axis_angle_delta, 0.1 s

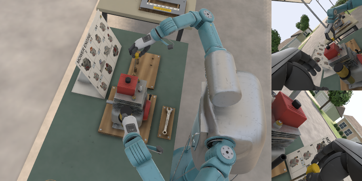R 506 -279 1023, 24 -2 -97, 86 47 20, 19, tips 16 29 124, 21 64 125, 4 63 125. L 479 211 1128, 13 -32 -94, -35 87 -34, 41, tips 15 -19 125, 21 -74 126, 4 -74 125. Base. Camera 459 779 2169, 1 -59 -81, -99 -14 9

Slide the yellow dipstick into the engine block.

right position: 0.2 4.1 1.8; rotation: 0.31 0.74 0.60 0.8; gripper: 0.4; thumb: 0.1 1.3 -0.4; index: -0.1 -0.7 -0.2; middle: 0.0 -0.6 -0.2
left position: 0.0 0.0 0.0; rotation: -0.49 0.86 0.16 0.1; gripper: 4.0; thumb: 0.0 0.0 0.0; index: 0.0 -0.1 0.0; middle: 0.0 0.0 0.0
base: 0.0 0.0 0.0
